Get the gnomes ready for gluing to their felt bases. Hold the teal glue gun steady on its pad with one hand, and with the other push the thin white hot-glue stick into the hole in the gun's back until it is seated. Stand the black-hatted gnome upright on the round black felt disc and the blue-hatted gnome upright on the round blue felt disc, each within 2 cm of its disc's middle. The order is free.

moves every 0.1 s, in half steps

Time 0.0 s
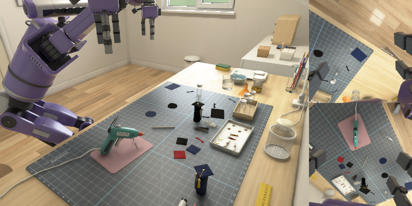C527 R465534417500600500482500598128e460500496 L493553560500600500482500598128e441511623

hold
R500500500500502500500
R499502499500506500500
R496504496500514500500
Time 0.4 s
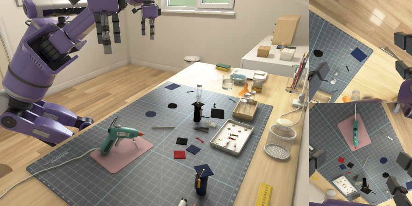C527 R465534417500600500486500599128e460500496 L493553560500600500482500598128e441511623

R493506496500522500500
R491508495500530500500
R490510493500534500500
R491510492500534500500
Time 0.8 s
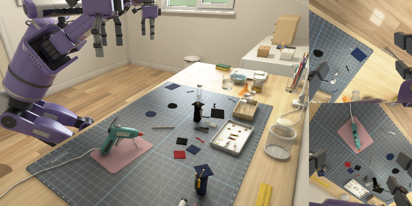C527 R463536415500600500509500600128e462503495 L493553560500600500482500598128e441511623

R490510493500536500500
R488510492500536500500
R488510492500536500500e507512490
R488512492500536500500e507512490
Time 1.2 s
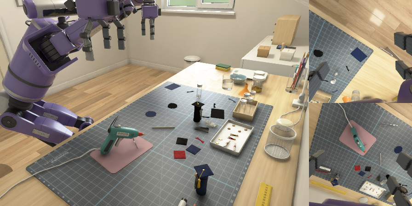C527 R460538414500600500537500593128e464507492 L493553560500600500482500598128e441511623

R490512493500536500500e504508493
R490510493500536500500e496492499
R490508493500536500500e496492499
R490510493500536500500e502504491
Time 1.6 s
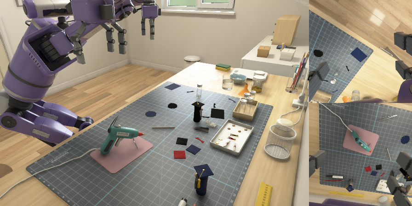C527 R458540412500600500561500579128e464507491 L493553560500600500482500598128e441510623

R490512493500536500500
R491510492500532500500
R493508493500528500500e502506491
R493506496500522500500e496492499
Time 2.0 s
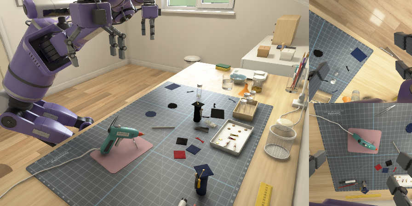C527 R456543411500600500579500562128e466510489 L493553560500600500482500598128e441511623

R494504497500516500500e493486502
R497502497500508500500
R500500500
hold
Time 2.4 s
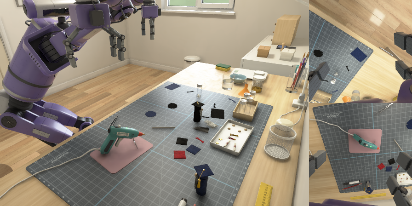C527 R456543410500600500582500558128e465508490 L493553560500600500482500598128e441511623

hold
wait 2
R499500499
R498502496499498501500
R498504496496496502500e499496504
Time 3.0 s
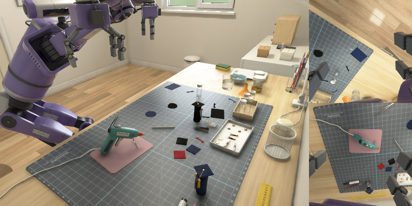C527 R455543410500600499581500558128e465508490 L493553560500600500482500598128e441511623

R498506493496494502500e497494506
R497506492496490502500
R498506490494488503500
R498508487494488503500
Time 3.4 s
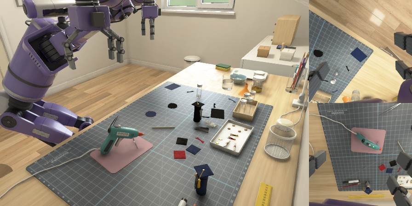C527 R455544408498600496577504564128e465508491 L493553560500600500482500598128e441510623

R497510486492486503500e499498507
R496510483490484505500e496492507
R496508483490482505500e499498507
R493510480489480506500e500500508
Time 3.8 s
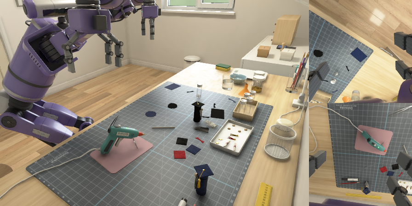C527 R454546405496599489569510572128e464507492 L493553560500600500482500598128e441511623

R495512479490478507500e500500508
R496512478489476509500e500500508
R493512475488476510500e500500511
R493512475486474512500e500500511
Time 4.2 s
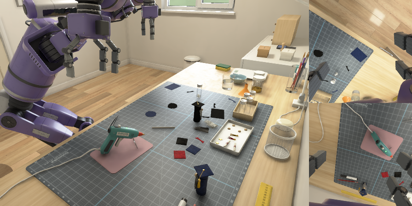C527 R453549399492598480554521582128e464507494 L493553560500600500482500598128e441510623

R495512473486470512500e501502514
R495512473485468513500e501502514
R493510472485468516500e499500516
R494508471485466519500e499498516
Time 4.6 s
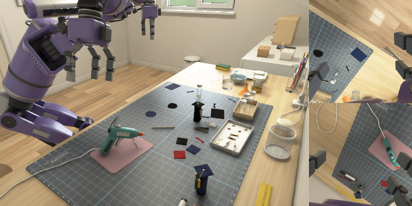C527 R451552393488594468530535589128e464507496 L493553560500600500482500598128e441511623

R496506469484464521500e501502517
R497506470483464522500e501502517
R497506470484462523500e499500516
R499504472484460526500e498498517
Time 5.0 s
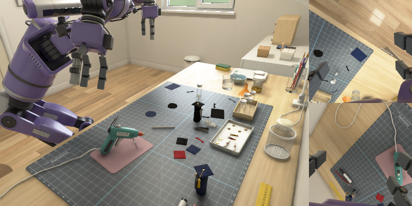C527 R451553387484587453496547588128e464507500 L493553560500600500482500598128e441510623

R499502472483460530500e499502518
R502498472483458533500e499502518
R504498471483458536500e499502518
R506494473480458539500e498500520
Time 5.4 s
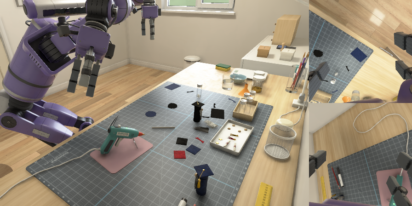C527 R451553380482575437457552574128e464507503 L493553560500600500482500598128e441511623

R509492476481456542500e498500523
R515490478481456545500
R518486481479456546500
R521484484480456549500
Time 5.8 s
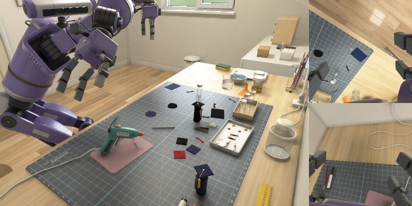C527 R454551375483558420420539545128e463507508 L493553560500600500482500598128e441510623

R524480489478458553500
R529478494476458556500e498508526
R537476498474458558500e498508526
R540474504472460561500
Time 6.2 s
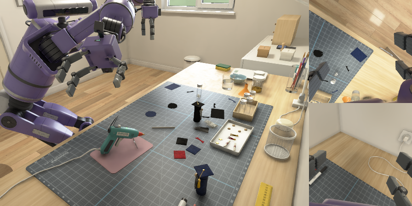C527 R460546373491537407401504511128e462507513 L493553560500600500482500598128e441511623

R541470508469462564500
R544468514466462567500e495500520
R549466518463464570500e494496516
R549462520461468573500e496500513
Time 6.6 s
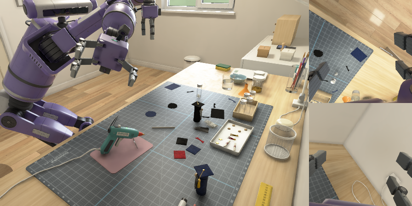C527 R470539376507511401412453488128e461507518 L493553560500600500482500598128e441511623

R549458520457470577500e499502507
R549454515453470584500e501500493
R546454506450472590500e505498480
R538460494449474591500e510498463
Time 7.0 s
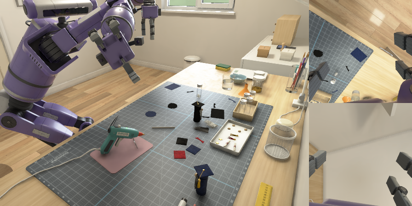C527 R481529380530488405462408499128e462508517 L493553560500600500482500598128e441511623

R529472483453476590500e513502450
R519486474458480584500e513504444
R512496473465480574500e512504440
R507504474473478565500e510504442
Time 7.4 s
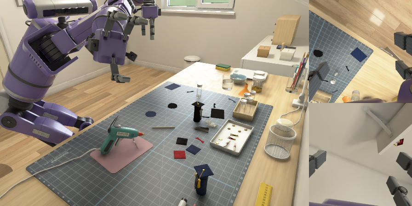C527 R486526375554487417523407529128e464508506 L493553560500600500482500598128e441511624

R510508480483474557500e507504444
R521510492495468544500e508510450
R536510511513464528500e508514461
R549508529532464513500e507514474
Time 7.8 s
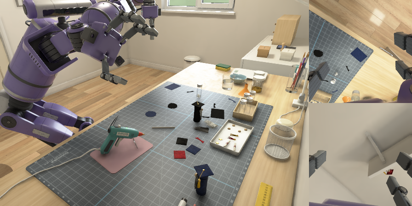C527 R491528374574506433544420542128e466511496 L493553560500600500482500598128e441511624

R553504540545470501500e507514487
R550502543551480495500e506512497
R549500545552486496500e507514501
R546502548554490498500e506512503
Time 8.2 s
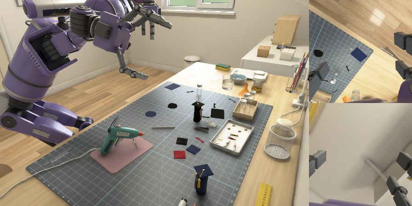C527 R502528383584526453537409517128e468514495 L493553560500600500482500598128e441510623

R540506548555494499500e507516504
R536508549555500502500e506514505
R530512550557504506500e506514508
R522514550557510509500e506514505
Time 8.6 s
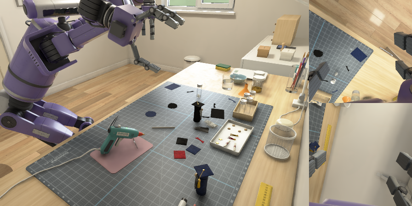C527 R510530394584545469539411477128e469517496 L493553560500600500482500598128e441511623

R516516547556516513500e505512507
R513516548553520516500e505512507
R508516545552524518500e505512507
R501516544550530519500e505512507
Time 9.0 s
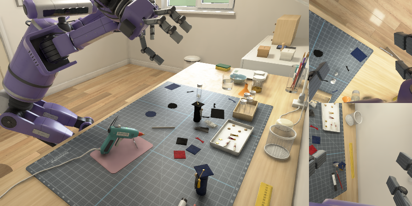C527 R513534405573565479541434438128e470520498 L493553560500600500482500598128e441511623

R498516544548536522500e506516505
R498514544544540524500e506516505
R501510544537542525500e506516505
R509502546530542527500e506518505
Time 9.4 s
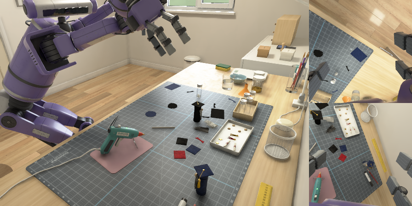C527 R513537415554583484527466410128e472523499 L493553560500600500482500598128e441510623

R529496554520538526500e507524507
R565490568504518525500e509532505
R603492580488486522500e509534502
R624502592479456516500e507528501
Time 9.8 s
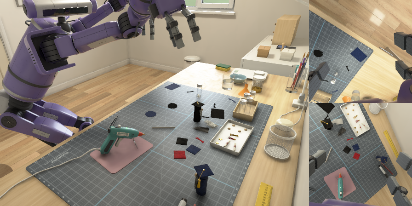C527 R526535429535592481521473406128e473529500 L493553560500600500482500598128e441510623

R631520603478434512500e508530500
R624542616481424512500e507536498
R609564627485422516500e506532500
R591584632489424517500e507530501
